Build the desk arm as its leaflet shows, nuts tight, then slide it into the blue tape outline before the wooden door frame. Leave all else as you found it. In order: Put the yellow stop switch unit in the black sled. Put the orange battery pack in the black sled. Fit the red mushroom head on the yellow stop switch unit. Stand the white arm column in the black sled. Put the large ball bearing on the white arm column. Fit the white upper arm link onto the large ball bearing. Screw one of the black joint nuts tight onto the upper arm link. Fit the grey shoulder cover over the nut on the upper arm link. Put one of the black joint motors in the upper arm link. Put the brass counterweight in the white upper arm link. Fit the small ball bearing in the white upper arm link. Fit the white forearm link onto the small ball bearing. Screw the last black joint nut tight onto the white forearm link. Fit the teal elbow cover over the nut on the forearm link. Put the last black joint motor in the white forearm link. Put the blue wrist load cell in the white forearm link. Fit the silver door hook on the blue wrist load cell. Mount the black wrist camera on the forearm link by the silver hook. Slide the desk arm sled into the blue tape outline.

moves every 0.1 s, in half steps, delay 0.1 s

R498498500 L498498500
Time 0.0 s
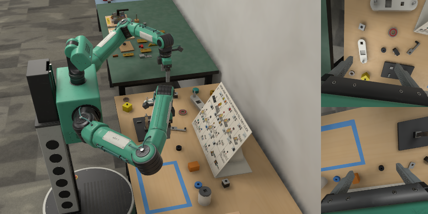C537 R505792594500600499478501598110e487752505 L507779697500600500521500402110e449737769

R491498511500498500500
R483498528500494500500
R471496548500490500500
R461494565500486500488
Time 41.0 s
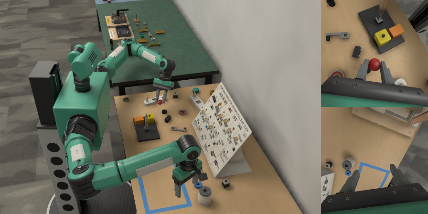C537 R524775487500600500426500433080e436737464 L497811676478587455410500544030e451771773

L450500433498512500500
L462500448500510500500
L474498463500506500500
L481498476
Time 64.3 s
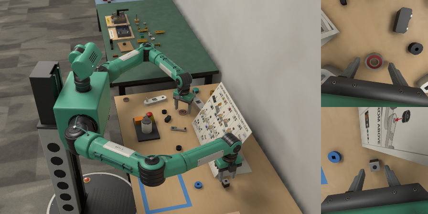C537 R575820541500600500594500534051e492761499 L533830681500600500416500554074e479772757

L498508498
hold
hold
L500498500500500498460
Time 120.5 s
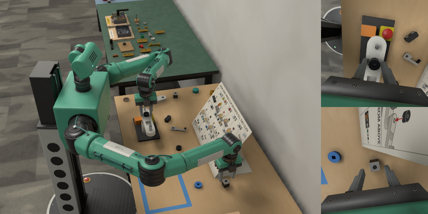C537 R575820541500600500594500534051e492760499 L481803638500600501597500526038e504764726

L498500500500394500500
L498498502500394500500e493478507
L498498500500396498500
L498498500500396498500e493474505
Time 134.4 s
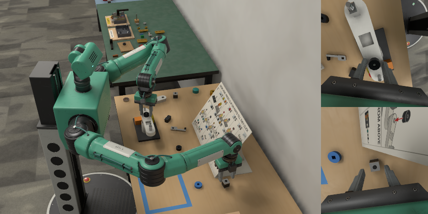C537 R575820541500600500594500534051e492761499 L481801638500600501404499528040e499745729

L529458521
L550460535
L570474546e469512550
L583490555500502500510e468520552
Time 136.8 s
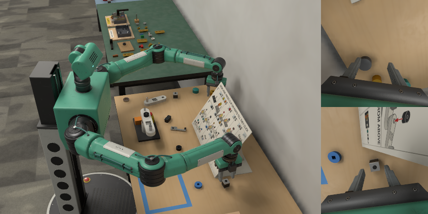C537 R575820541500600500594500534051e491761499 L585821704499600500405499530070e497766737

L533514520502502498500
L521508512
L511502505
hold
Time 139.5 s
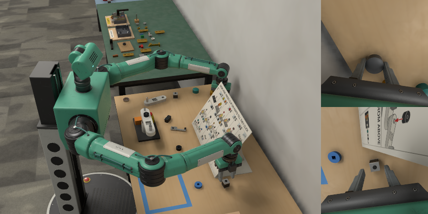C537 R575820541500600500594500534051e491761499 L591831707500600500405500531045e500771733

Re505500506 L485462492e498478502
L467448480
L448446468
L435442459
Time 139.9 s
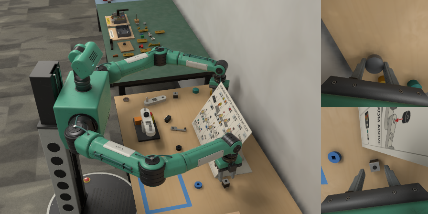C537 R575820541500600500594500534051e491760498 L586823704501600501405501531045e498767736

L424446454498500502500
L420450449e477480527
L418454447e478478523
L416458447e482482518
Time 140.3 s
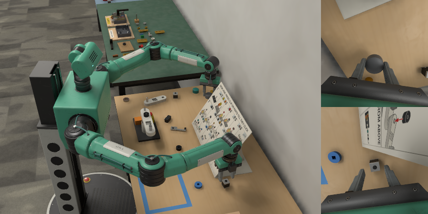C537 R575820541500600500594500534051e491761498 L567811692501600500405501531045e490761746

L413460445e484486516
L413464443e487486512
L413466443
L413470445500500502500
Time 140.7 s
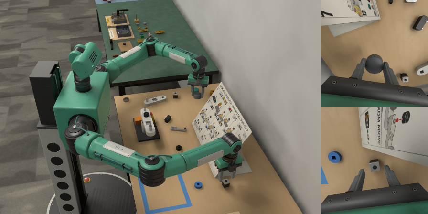C537 R575820541500600500594500534051e492761499 L549803680501600500405501531045e486758750

L413470443
L413472443
L411474444e503484494
L411478444e507482489
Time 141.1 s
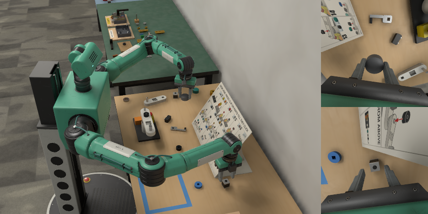C537 R575820541500600500594500534051e492761499 L532798670501600501405501531045e485756750

L411480442e512480483
L411484442e517482476
L411486442e521482471
L409490442e522478467
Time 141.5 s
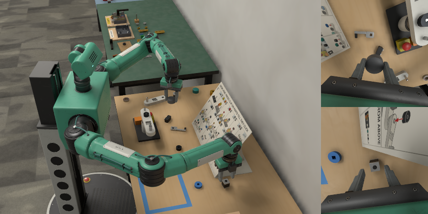C537 R575820541500600500594500534051e492761499 L510794656501600501405500531045e488750746

L411492442
L411498442
L415502445500500502500
L428504454
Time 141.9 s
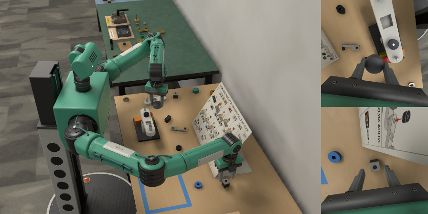C537 R575820541500600500594500534051e492761499 L493794645501600501405500531045e492746739

L444504464
L459504474
L472504485
L485502492
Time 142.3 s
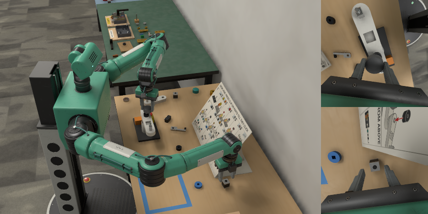C537 R575820541500600500594500534051e492761499 L482795638500600501405500531045e498743729

Le500496498
hold
hold
L496506502
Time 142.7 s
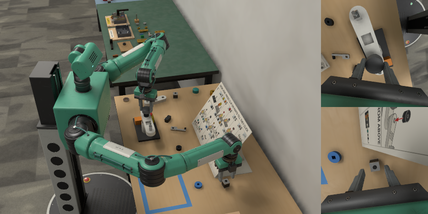C537 R575820541500600500594500534051e492761499 L481795638500600501405500531045e498742729

L496514504502500498500
L496514502
L496512500
L498516500
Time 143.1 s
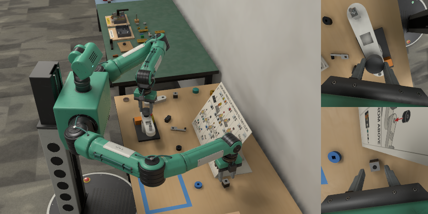C537 R575820541500600500594500534051e492761499 L481798638501600502405500531045e498743728

L498516502
L498510502
L498502500
hold
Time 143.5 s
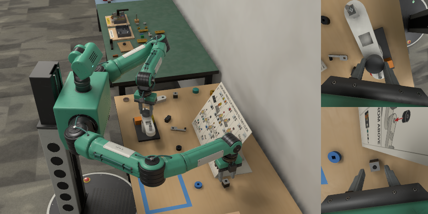C537 R575820541500600500594500534051e492761499 L481801638501600502405500531045e499745729

hold
L498504500
L498510500
L498512502
L498512502
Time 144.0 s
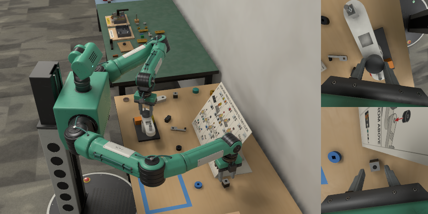C537 R575820541500600500594500534051e492761499 L481802638501600502405500531045e499745728

L498518502
L498520502
L498520500
hold
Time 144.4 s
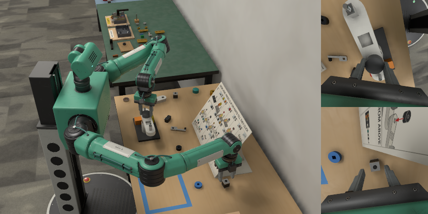C537 R575820541500600500594499534051e492761499 L481803638501600502405500532045e499746728

hold
hold
L498510502
L498506502
L498500500
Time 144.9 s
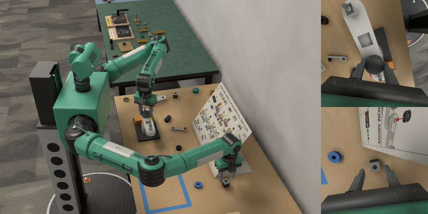C537 R575820541500600500594500534051e492761499 L481803638501600502405500531045e499746728

L498496500
L498494500
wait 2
L498500500
L498502500500500500511
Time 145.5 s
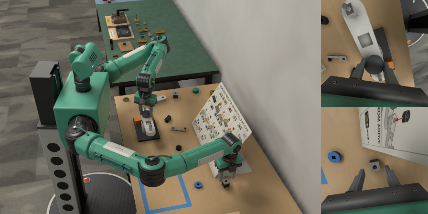C537 R575820541500600500594500534051e492761499 L481803638501600502405500531045e499746728

hold
hold
hold
hold
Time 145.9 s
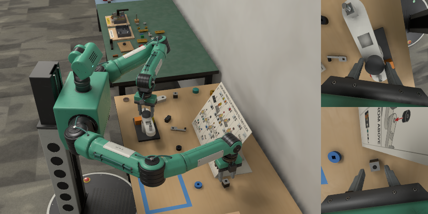C537 R575820541500600500594500534051e492761499 L481803638501600502405500531056e500746728

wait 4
L498500502
hold
L496500502
hold
hold
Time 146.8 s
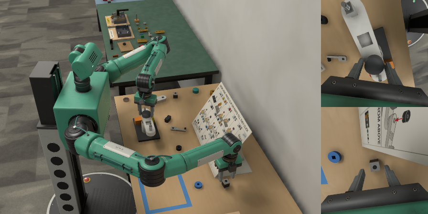C537 R575820541500600500594500534051e492761499 L481803638501600502405500531056e499746728

L498478500
L502454504
L518440518e476474523
L536440534502500500500
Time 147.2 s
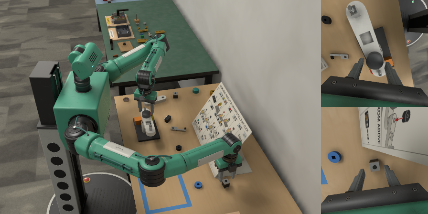C537 R575820541500600500594500534051e492761499 L482797639501600502405500531056e498744729

L556458554504500500500
L574480568506500497500
L581498573506500497500
L581508575506498497504
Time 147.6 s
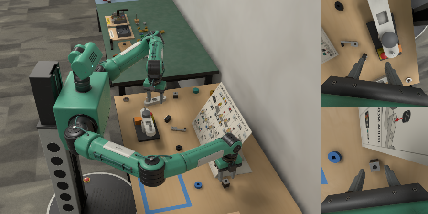C537 R575820541500600500594500534051e492761499 L498790654501600505405500531056e489745743

L579516574508498497500e470524542
L581522573508500497500e474522535
L579524572506500497500
L581528573506500497500
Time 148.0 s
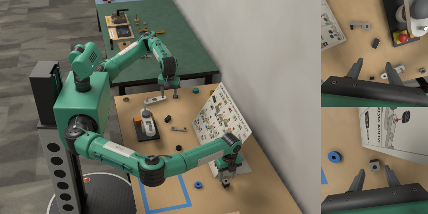C537 R575820541500600500594499534051e492761499 L517794670502600509405499531060e482751751

L579530572508500497500
L579530572507500495503
L578532570506500495500
L578534570506500497500e498516504
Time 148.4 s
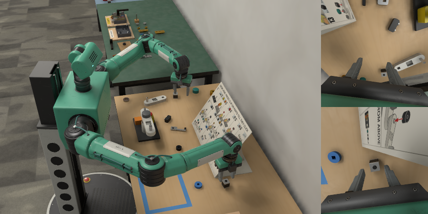C537 R575820541500600500594500534051e492761499 L532800684504599513405499531063e480755755

L578536570506500497500e502510500
L578534570506500495500
L578534570507500495500
L578536568507502495500
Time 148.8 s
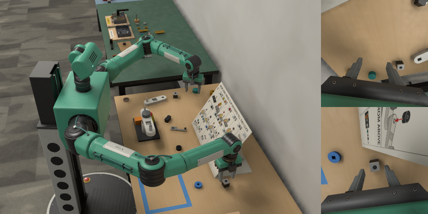C537 R575820541500600500594500534051e492761499 L552809701505598517405499530063e480759755

L580536567507502495500
L578536568506500497500
L576534568506500497500e527508475
L576534566506500495500
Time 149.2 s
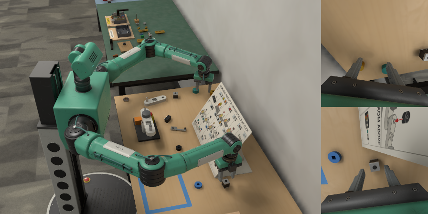C537 R575820542500600500594500534051e492761499 L570817717506598521405499531063e485762751

L565528555506500495500
L551524543506500497500
L535514528
L524508517
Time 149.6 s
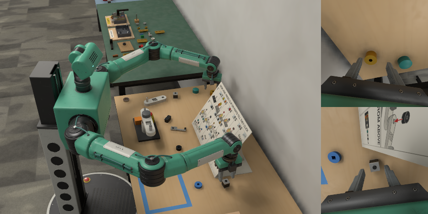C537 R575820542500600500594500534051e491761499 L581823727506597524405499530063e489764747

L511502507
L502498500502500498500
hold
hold
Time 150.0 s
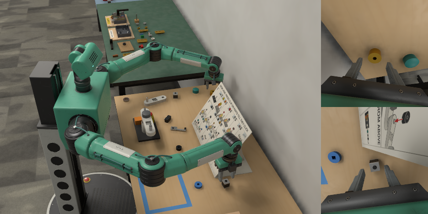C537 R575820541500600500594500534051e491761498 L583823728507597525405499531063e490765746

hold
hold
hold
L498496496
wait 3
R498508500500502500500
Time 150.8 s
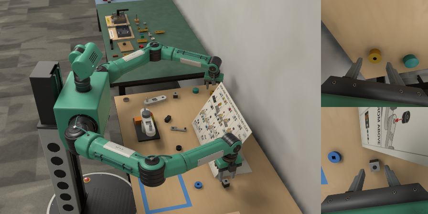C537 R575820541500600500594500534051e491761499 L583823728507597525405500531063e490765746

R498518498
R500524498
R498522498
R498520500
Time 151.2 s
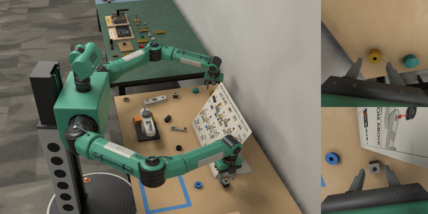C537 R575824541500600500594500533051e492763499 L583823728507597525405500531063e490765746

R498518500
R498514500
R498508498
hold
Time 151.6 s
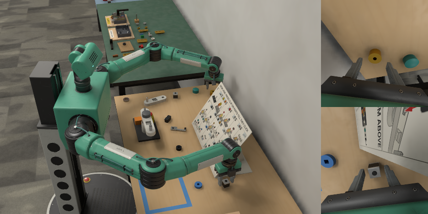C537 R575828542500600500594500533051e492765499 L583823728507597525405500531063e490765746

hold
R496498500500500500460
R498500500500500500460
R498498498500500500462
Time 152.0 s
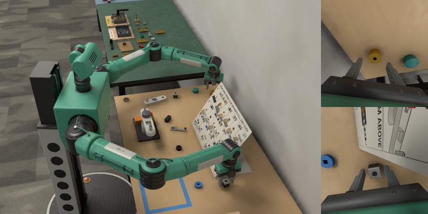C537 R575829542500600500594500533029e492765499 L583823728507597525405500531063e490765746

hold
hold
hold
R498478500
R498454500
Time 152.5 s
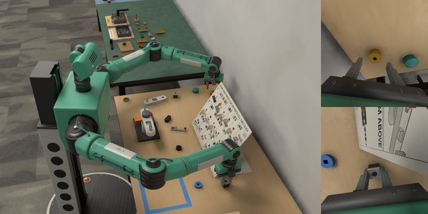C537 R575828541500600500594500533027e492764499 L583823728507597525405499531063e490765746

R498430500
R494414503
R481406514500502500500e496454504 L498498500
R467408528
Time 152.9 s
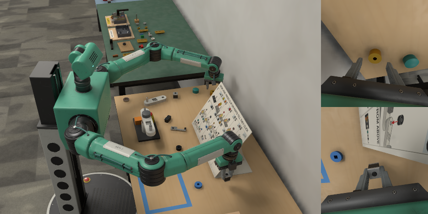C537 R575815542500600500594500533027e491759499 L583823728507597525405499531063e490765746

R450414542500502500500
R439428551502502502500
R434440558502502502500
R429448564502504502500
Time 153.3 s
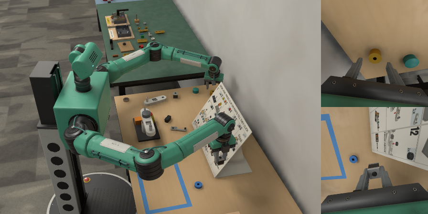C537 R565797550501600500595499532027e488750497 L583823728507597525405500531063e490765746

R425456567
R423460569e497474506
R421466569500504500500e499474510
R422472571e501478512
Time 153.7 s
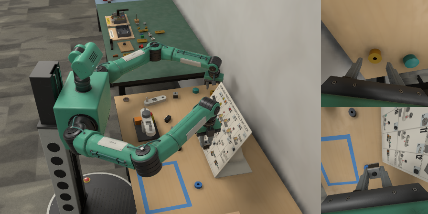C537 R547786567500600500596499529027e486742497 L583823728507597525405499531063e490764746

R422476571502504502500e506480517
R420480572e509480523
R418484572502502502500e509480525
R418488574502504502500
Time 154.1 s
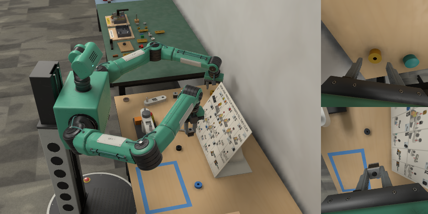C537 R532782580500600501596500527027e486738499 L583823728507597525405499531063e490764746

R418490574
R418494574502502500500
R420500572502504500500
R420504572e518478550
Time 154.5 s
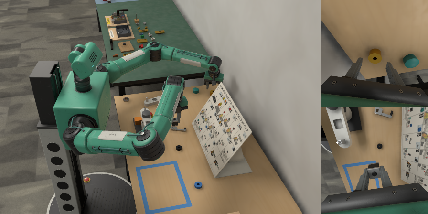C537 R512780598501600501597499524027e490732509 L583823728507597525405500531063e490765746

R420510572502502502500e518478554
R419518570502504502500
R425528565
R430538560502502500500
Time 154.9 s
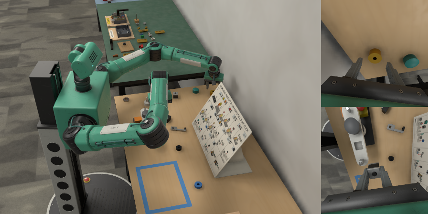C537 R497783612500600502598500522027e493728519 L583823728507597525405500531063e490764746

R447544546502502500500
R465544528
R481536512
R490528503
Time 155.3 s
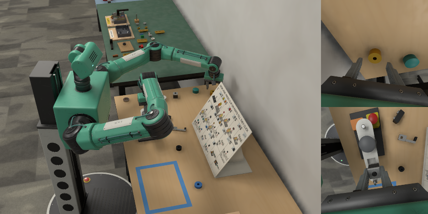C537 R485792623500600502598499521027e497729530 L583823728507597524405500531063e490764746

R496514500
hold
hold
R495506494498500500500e500500502
